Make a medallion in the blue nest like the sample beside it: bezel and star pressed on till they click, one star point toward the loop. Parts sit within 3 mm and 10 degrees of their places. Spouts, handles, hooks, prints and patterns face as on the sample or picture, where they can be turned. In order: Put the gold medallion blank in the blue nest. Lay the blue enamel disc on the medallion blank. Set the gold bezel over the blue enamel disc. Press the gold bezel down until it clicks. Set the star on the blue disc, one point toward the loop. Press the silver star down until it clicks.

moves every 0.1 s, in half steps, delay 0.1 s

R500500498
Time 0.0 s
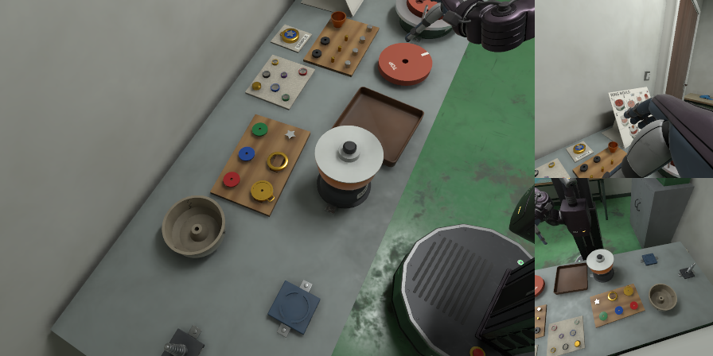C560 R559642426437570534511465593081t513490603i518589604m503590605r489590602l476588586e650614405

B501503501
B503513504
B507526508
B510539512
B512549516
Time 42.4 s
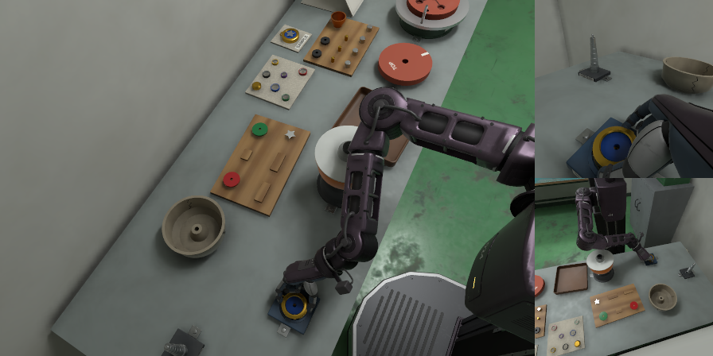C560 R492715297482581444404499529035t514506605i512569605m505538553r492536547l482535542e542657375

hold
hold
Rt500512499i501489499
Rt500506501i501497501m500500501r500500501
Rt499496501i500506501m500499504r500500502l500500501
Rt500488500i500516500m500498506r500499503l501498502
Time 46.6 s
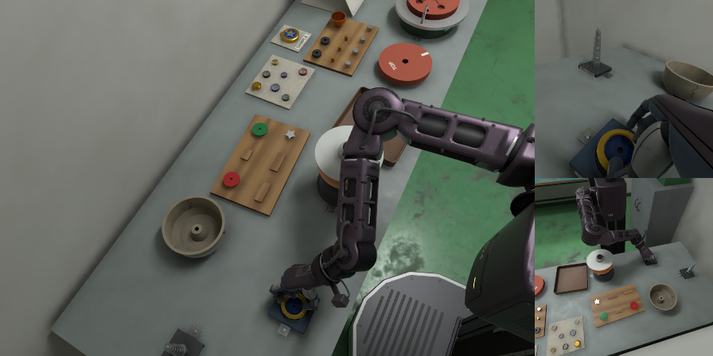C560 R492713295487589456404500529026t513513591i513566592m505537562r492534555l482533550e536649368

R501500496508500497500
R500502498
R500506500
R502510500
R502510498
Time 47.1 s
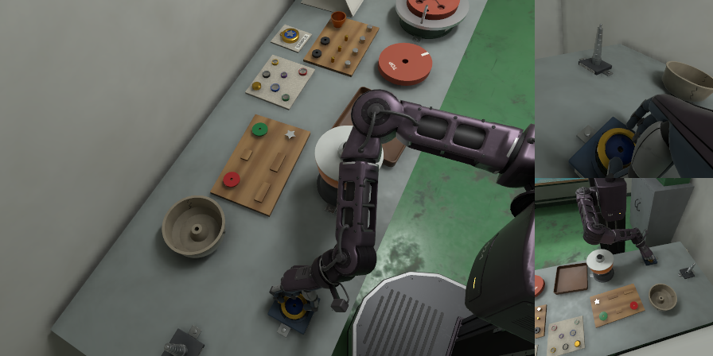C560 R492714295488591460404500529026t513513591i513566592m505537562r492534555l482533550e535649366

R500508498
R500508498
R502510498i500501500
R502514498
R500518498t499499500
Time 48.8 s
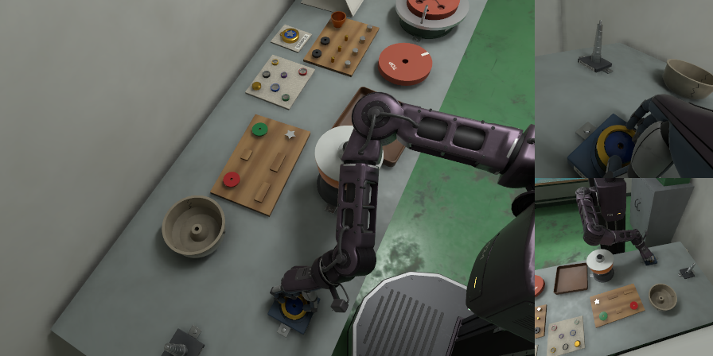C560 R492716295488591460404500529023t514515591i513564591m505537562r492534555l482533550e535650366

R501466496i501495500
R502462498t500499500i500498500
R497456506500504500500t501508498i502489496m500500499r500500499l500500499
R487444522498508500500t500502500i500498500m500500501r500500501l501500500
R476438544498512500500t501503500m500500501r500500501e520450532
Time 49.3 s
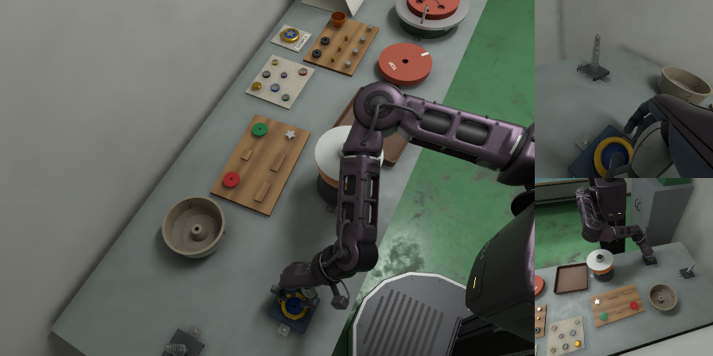C560 R491707296487591460405500530013t514520590i515554590m505537562r492534555l482533549e536644367

R467442567498512502500t500504499i500497499m499500500r500500499e530450540
R464452588498514502500t502514495i503486493m500500497r500500497l500500498e539458549
R465464600498514500500t500500501i500502501m500500499r499500500l500500501e544470553
R470474603498512500500m500500501r500500501l500500501e548478554
R472480607498512500500t499493503e549482552
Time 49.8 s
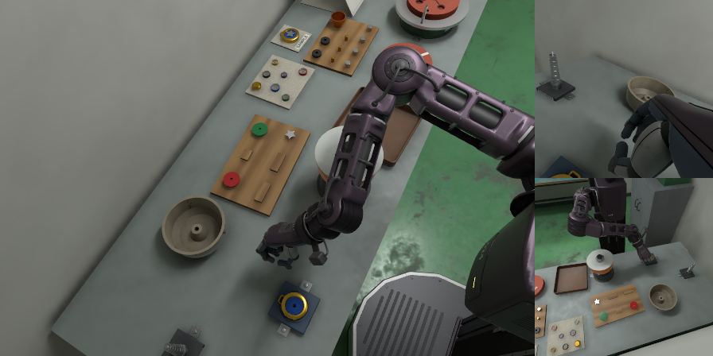C560 R483695315482590460409500541004t515527589i516550589m505537561r491534555l482533549e543634377

R478486608498512502500m500500501e549490548
R485488609498512502500
R491494610498512500500
R497496611498512500500
R503500611500510502500e554496537
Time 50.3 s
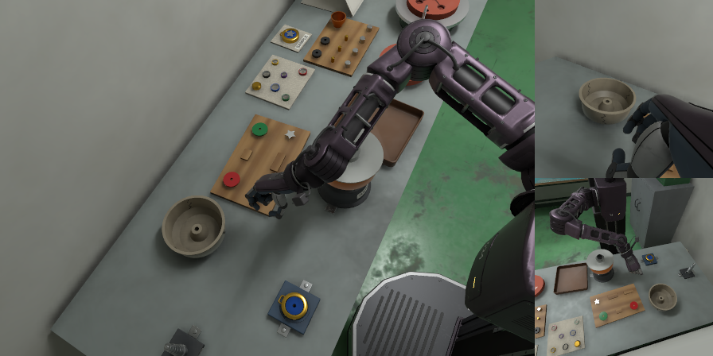C560 R478692342477589460413501550012t514522591i515557592m505536562r492534556l482533550e556631389

R509502610500510502500
R513504607500512502500
R519506608498512500500
R527510609498512500500e556504529
R533510607498512500500e554504525
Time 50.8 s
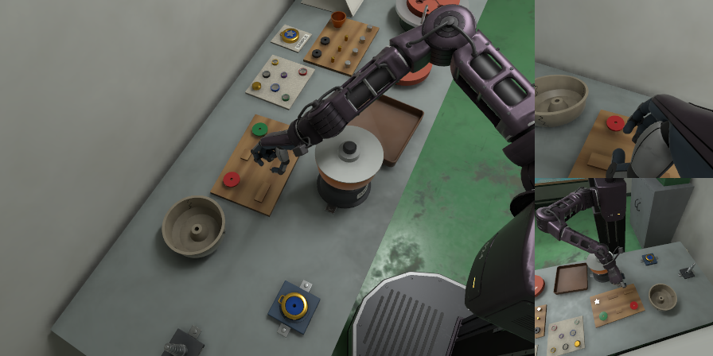C560 R480693370473588461418500557012t514522591i515557592m505536562r492534556l482533550e569632398

R538514604500512502500e558508524
R542516601500512502500e560522524
R548522596500512502500
R551526592498512500500
R554534585498514500500
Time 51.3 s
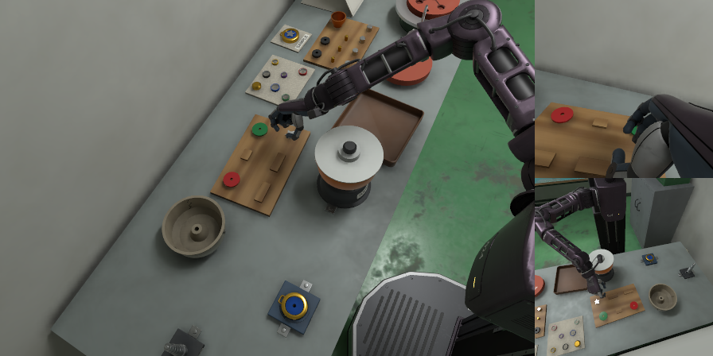C560 R490698396468587463424500565012t514522591i515557592m505536562r492534556l482533550e583635404

R553542576498514502500
R544548557500512502500e538540509
R526546531500510502500e525540507
R510532511
R502514500500504500500
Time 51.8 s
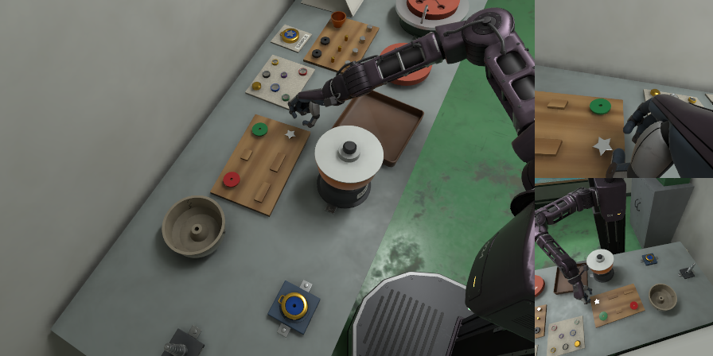C560 R500708411463586465431500573012t514522591i515557592m505536562r492534556l482533550e594643407

hold
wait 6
R499498496
hold
hold
hold
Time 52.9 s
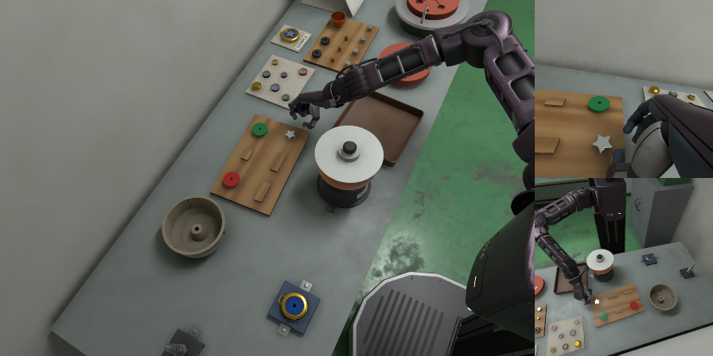C560 R500709411463586466432500573012t514522591i515557592m505536562r492534556l482533550e594645407

R486508490
R472518484500502500500
R461526477500504500500
R461528479
R472528484
R487526492500502500500
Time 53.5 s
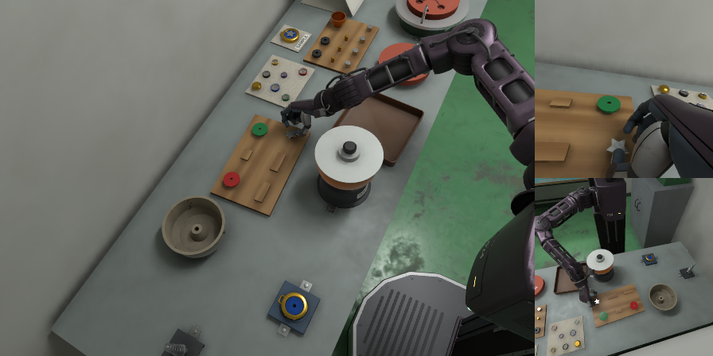C560 R493714407462586466433500574012t514522591i515557592m505536562r492534556l482533550e587649406

R495516497
hold
hold
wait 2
Rt500505500i500495500
hold
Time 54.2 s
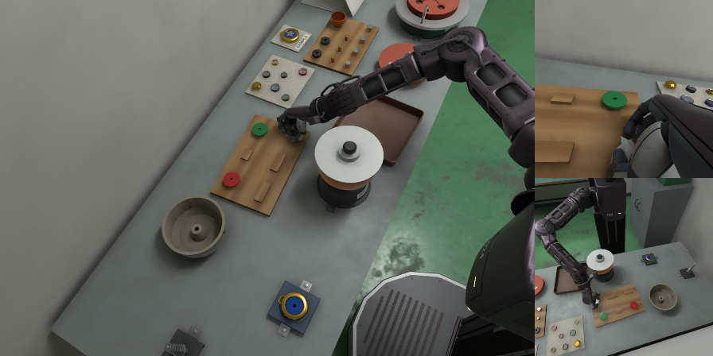C560 R491718407462586466434500575012t514522591i515557592m505536562r492534556l482533550e584651405

Ri500495500
Ri501494500
Rt500499500i500497500
Rt501500499i501497498m500500499r500500499l500500499
R502498498t501502498i501497497m500500497r500500497l500500498
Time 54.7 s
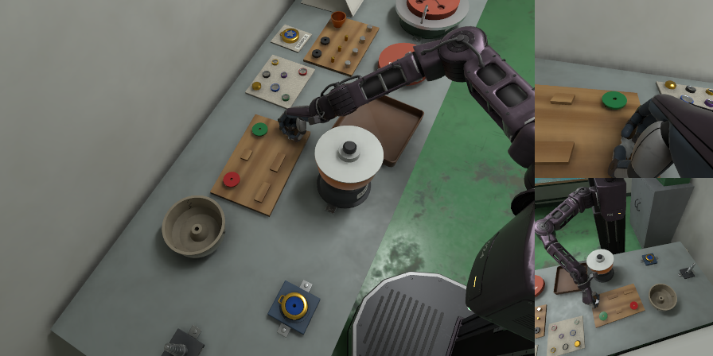C560 R491718407462586466434500575006t514526591i515551593m505536562r492534556l482533550e584651405

R502486498t501503498
R500472498t500505498i500496499m500500497l501500498
R499452494500496500500t500504499i500497500m500500497r500500498l501500498
R501436490500492500500t500503499r500500498e507456505
R499416478500488500500r500501498
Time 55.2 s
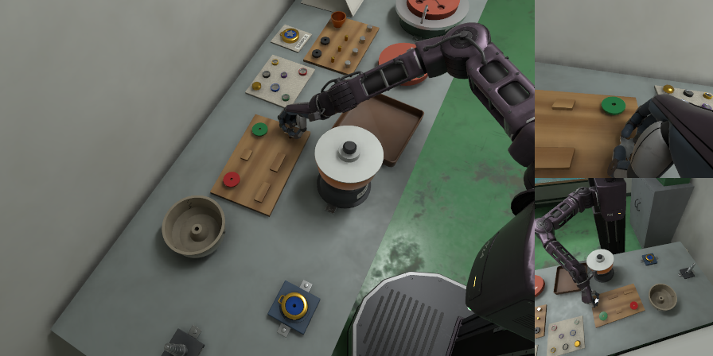C560 R491713407462586466433500574006t514525590i515551592m505537558r492534552l483533547e585649405

R499404462500486500500l500501499
R500404439500486500500e516448500
R500414423500486500500e508454497
R500430409500484500500e501464496
R498442397500484500500i501497498e489470493
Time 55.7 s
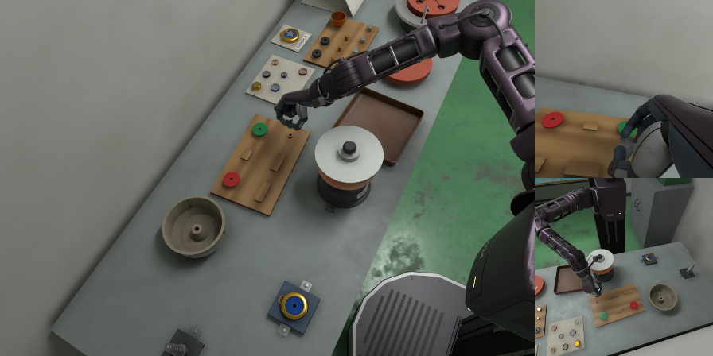C560 R491692396466586462426500567006t514525591i515551593m505536557r492535551l482534546e588636405

R499454389500484500500t501504499i501495498e483474492
R499466389500484500500t501505498m500501499r500501499l500500499e477478491
R499474387500484500500i501495497m500501498
R498482383500486500500r499501498
R498488383500486500500l500501499
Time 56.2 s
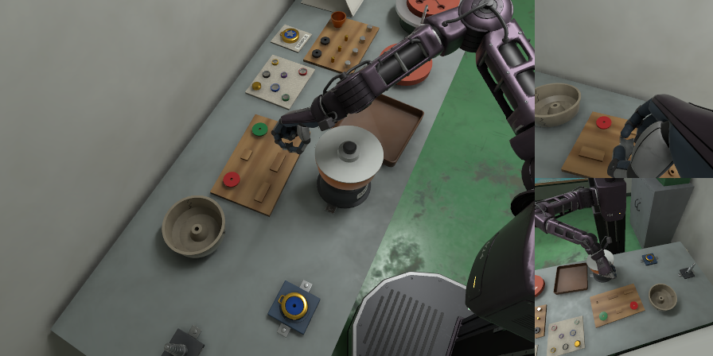C560 R491681370471586458417500556006t515525591i515550592m505537556r492535550l482534545e583630403

R498494383500486500500m500500499e444490477
R498500383500486500500e438492472
R498504381500486500500t500504498i500496498e433496469
R498512381498486500500t500505498i500495498e428502463
R498518385498486500500i500496498e428508459
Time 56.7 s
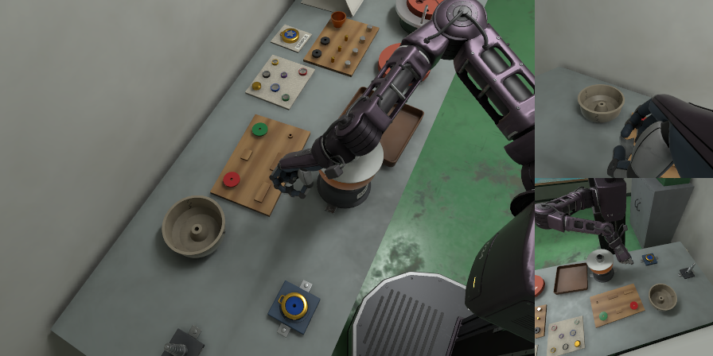C560 R491680341476587456411500546006t515525591i515550592m505537554r491536549l482535544e569628397

R498524385500484500500t501506498i501495498
R499530387500484500500t501505498i501496498
R499540389500484500500t501504499m500500501r500499501l500499501
R499548393500486500500m500500502e429540439
R499560403500486500500r500499502e437548440
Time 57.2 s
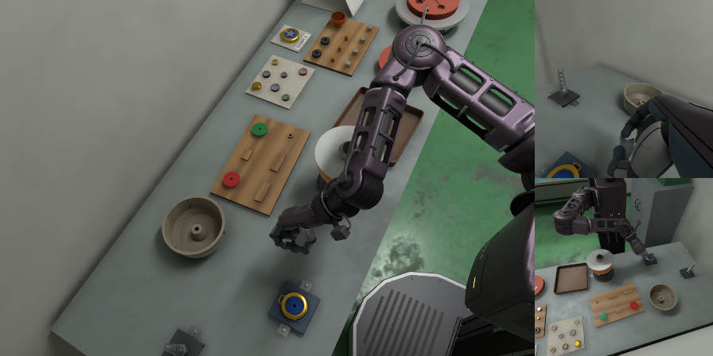C560 R491687313482586453406500535006t515525591i515550592m505537555r491536549l482535544e551633385

R500574413500484500500t500504498l501500501e448558445
R499586436500484500500
R500586456500486500500
R501570476498490500500e492556485
R501550490498492500500t501505498e499536494
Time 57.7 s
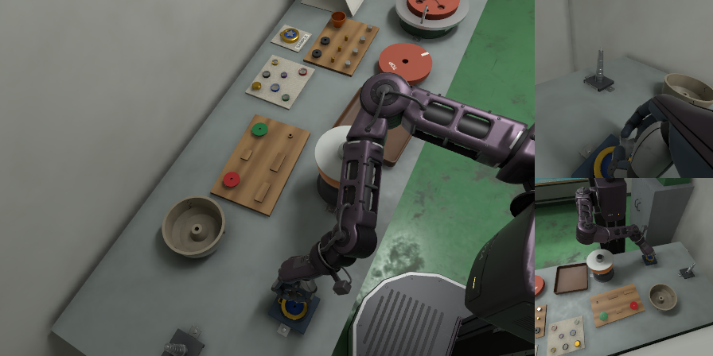C560 R491705295489586451403500522006t514525591i515550592m505537556r491535551l482534546e539648373

R502524498500496502500r500500499l500500499
Rt500504498
hold
R500500498r500500501l500500501
Rt501504498m500499501
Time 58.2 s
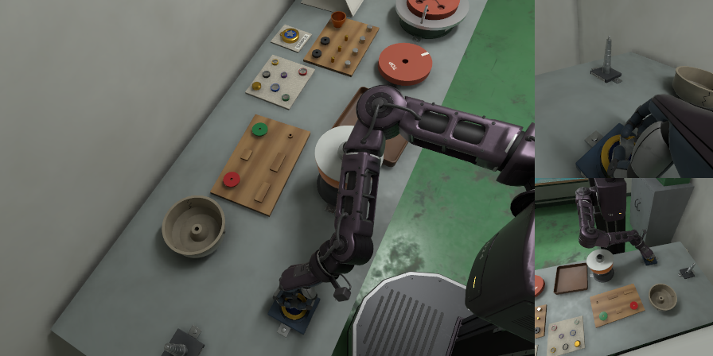C560 R492712294490586450402500519006t514525591i515550592m505537556r491535550l482534545e539653372

R500502498
R498504498
R498508498498500500500
R498510498
R500512498
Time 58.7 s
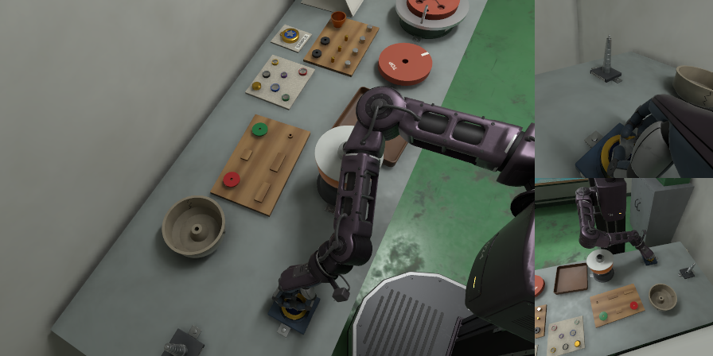C560 R491712293490586450402500519006t515525591i515550592m505536557r491535551l482534546e539654372

R500510498
R502510498
R502508498t500503499i500497499l501500500
R502506500
hold
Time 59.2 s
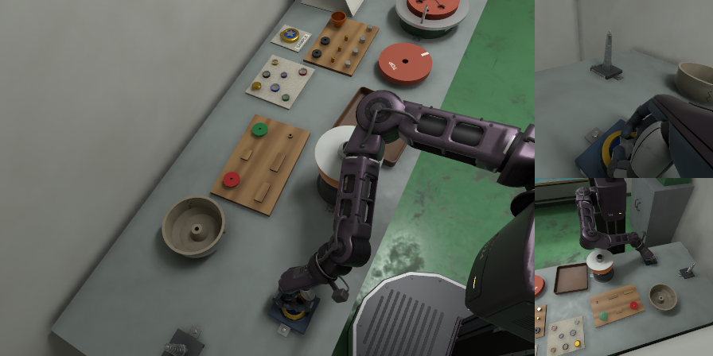C560 R491715293490586449402500519006t515525591i515550592m505536557r491535551l482534546e539656372

hold
R500500498
hold
Rt500502499i500498499
R500502498t500501500i500499500
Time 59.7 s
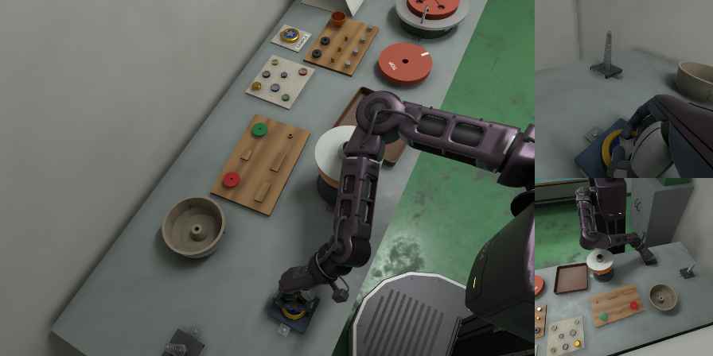C560 R491715293490586449402500519006t515525591i515550592m505536557r491535551l482534546e539657372

Rt500499500i500501500
Rt500497500i500504500
Rt499494500i499506500
R502496498t500497500i499507500m500500502r500500502l500500501
R504492497m500500504r500499502l500499502
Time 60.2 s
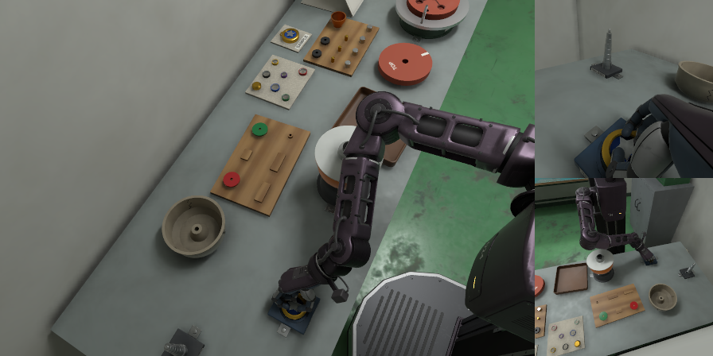C560 R491716293490586449402500519010t514522591i515553592m505536557r491535551l482534546e539657372

R502488498i500502499m500500504r500499503l500499502
R502488498t500501499l500499502
Rm500500502r500500502
Rl500500501
R500498500r500500501l501500501
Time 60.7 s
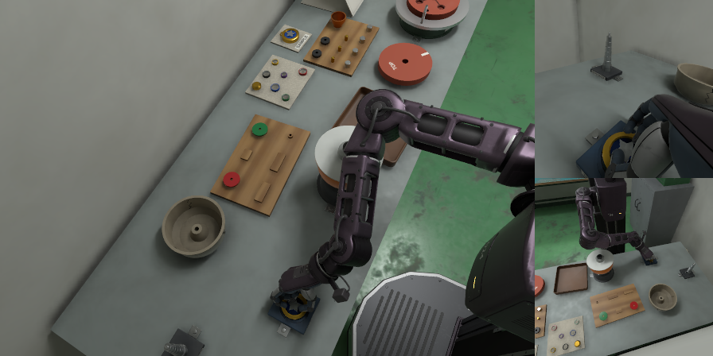C560 R491714293490586449402500519013t515521590i514557591m505536562r491534554l482533549e539655372

hold
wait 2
R502500498508500497500t500505500i500495500
R502500500516500496500e483470480
R502498500520500495500
R500498502522502495500i501495500
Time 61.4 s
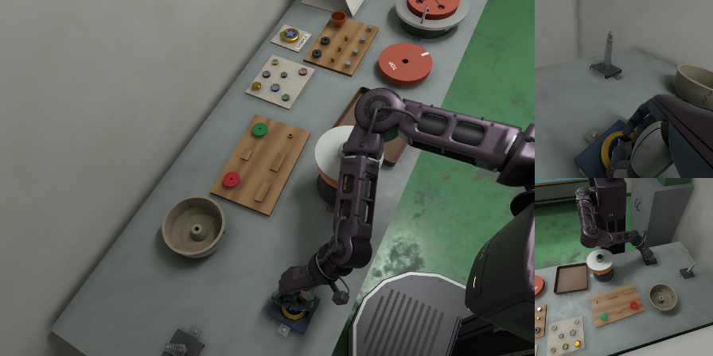C560 R491714294491589455402500519007t515525590i515554592m505536562r492534555l482533550e538653370

R502498502522502495500i501495500
R502500502522500495500t500501500
R500498500520500497500t500502500i500498500
R500500498518500498500t500503500
R499502496512500498500t500501500
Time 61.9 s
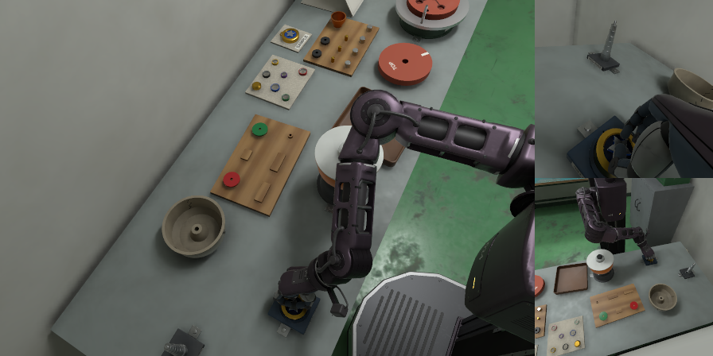C560 R491714295494596471402500520002t515528590i516549592m505536562r492534555l482533550e534646364

R502506498t501504498i501495498m500500499r500500499
R502508498t500502500i500499500m500501500r500500501
R502510500t501505498i501495498m500500499r500500499l500500499
R502510498t499500501i499502501m500500501r500500501l500500501
R500512498
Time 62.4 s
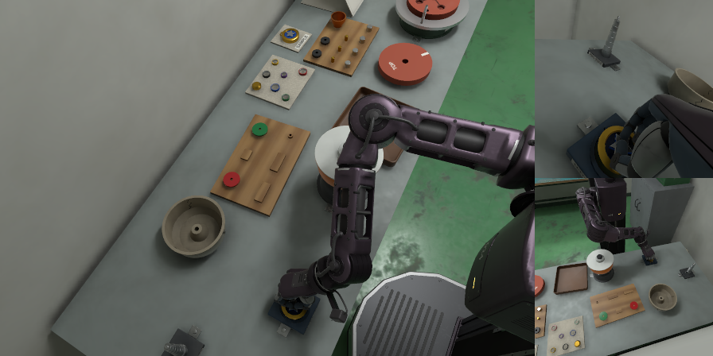C560 R492715295495597475402500520000t515532589i516545591m505537562r492534555l482533549e533646362

R500512498l500500501e497502492
R500516500e497502492
R500520500t500498502i500503502e500512498
R500524500i499503502e500518498
R500526500t499497504i499504503
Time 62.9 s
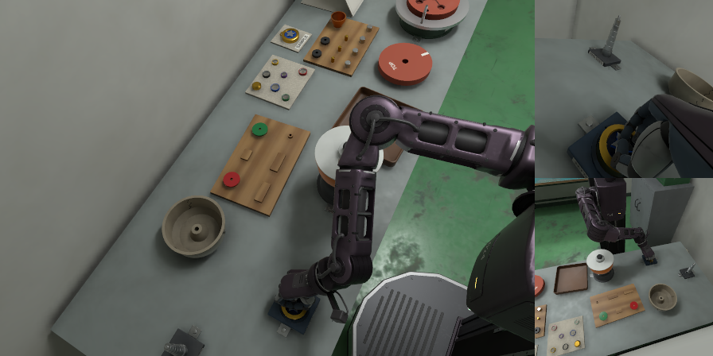C560 R492716295494597475402499520000t515532588i516546590m505536563r492534556l482533551e533646361

R500526500
Rt500499502i500500501m500500499r500500499l500500499
R498526500t500503500i500496499m500500497r500500498l500500498
Rt501507498i502492497r500500497l501500498
Rt501511496i502490495m500500497l501500498
Ri501492497m500500497r500500498l501501498
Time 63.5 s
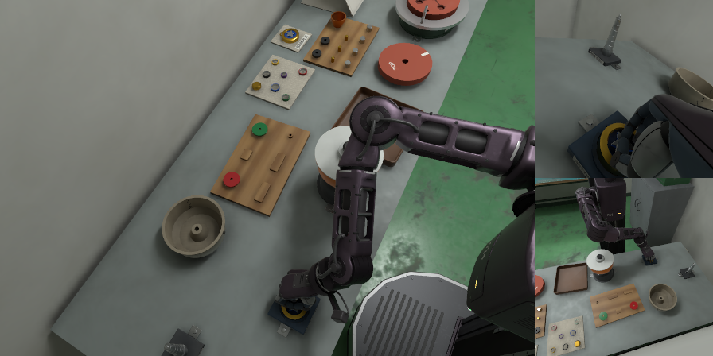C560 R492717295494597475402499519000t516534586i517544588m505536560r492534554l482533549e533647361

R498514498t500507499i500494498m500500498l500500499
R498500500t499496503i499505502m500500501r500500501l500500501
R501484504t498484505i497518504m500499503
R503466508496500501500t498479504i497522503r500500502
R510448515490500501500m500500502r500500502l500500501
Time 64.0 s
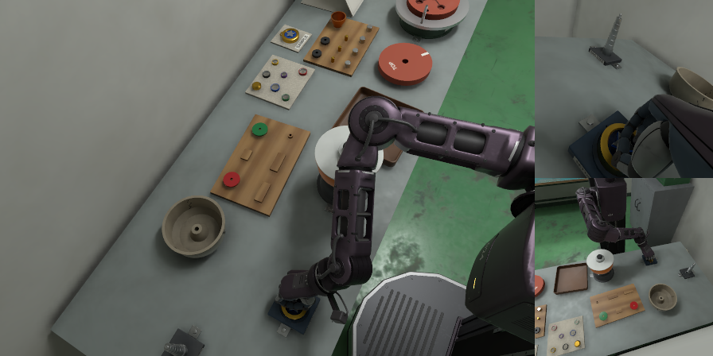C560 R492716295495597475402500520000t514531588i516549590m505536560r492534554l482533548e533646361

R516436528480500503500t500491500m500501502l500500501e532464556
R519430538475500506500l500500501
R522428541473500506500
R519436536476500505500t500499500
R514450528480500505500
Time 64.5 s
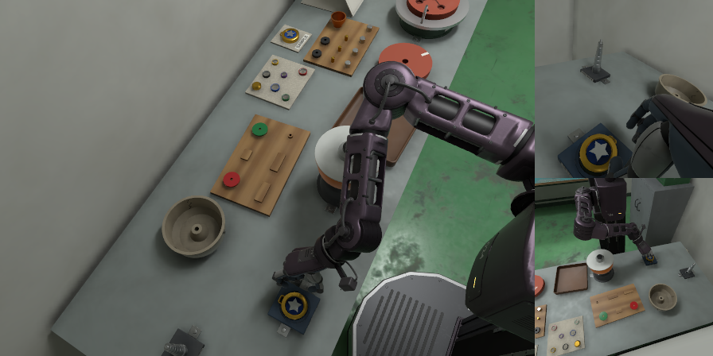C560 R495701302492591460402500520025t514514590i513566591m505537562r492534555l482533550e541639376

R508470517488500502500
R505486505494500501500
hold
hold
R500502498
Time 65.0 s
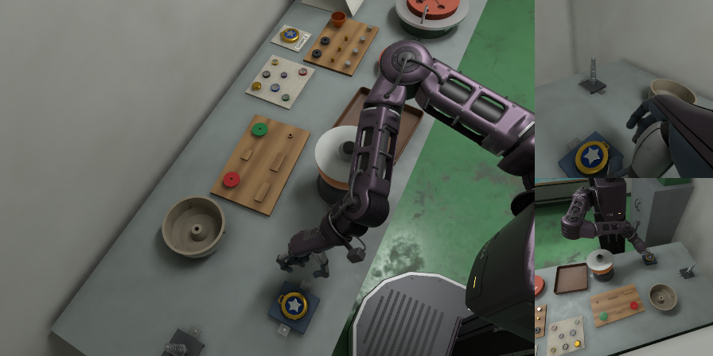C560 R497693306490587451402500520026t513513591i513566591m505537562r492534555l482533550e548637383

hold
hold
hold
R500502498
hold
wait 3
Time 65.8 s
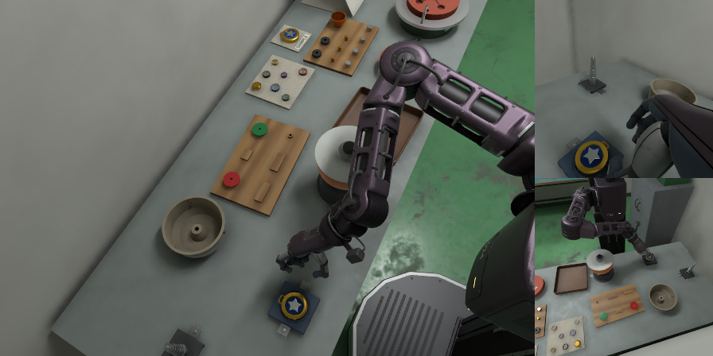C560 R497694306490587451402500520026t513513591i513566591m505537562r492534555l482533550e548638383

hold
hold
hold
hold
hold
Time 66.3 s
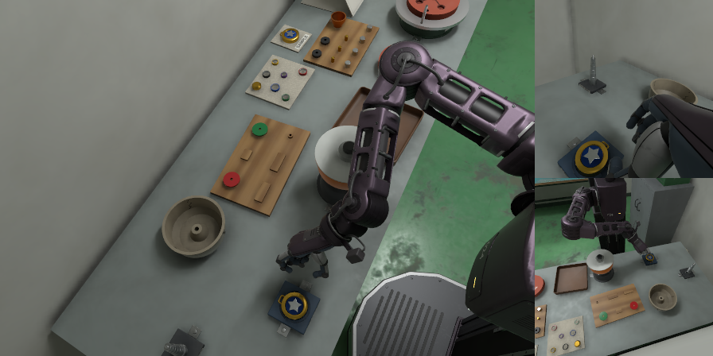C560 R497694306490587451402500520026t513513591i513566591m505537562r492534555l482533550e548638383

done
